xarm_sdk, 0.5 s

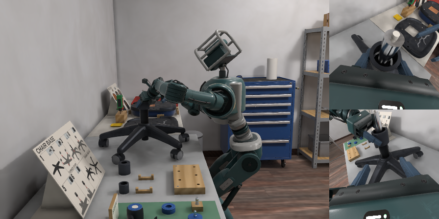R 435 -59 1006, 25 89 -37, 96 -27 1, 84. L 481 90 1006, 58 -54 -61, -68 -73 -1, 66. Base. Camera 13 1789 1326, 19 -96 -20, -98 -19 -3
right.set_servo_cartesian([434.6, -59.4, 1006.2, 178.5, -68.3, 75.7])
right.set_gripper_position(652)
left.set_servo_cartesian([481.1, 90.3, 1006.3, -179.1, -52.2, -43.7])
left.set_gripper_position(514)
base.move(0.0, 0.0, 0.0)

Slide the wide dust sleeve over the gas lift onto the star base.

right.set_servo_cartesian([434.6, -59.5, 1006.2, 178.5, -68.3, 75.7])
left.set_servo_cartesian([481.5, 90.7, 943.5, -179.1, -52.2, -43.7])
left.set_gripper_position(437)
base.move(0.1, 0.0, 0.0)
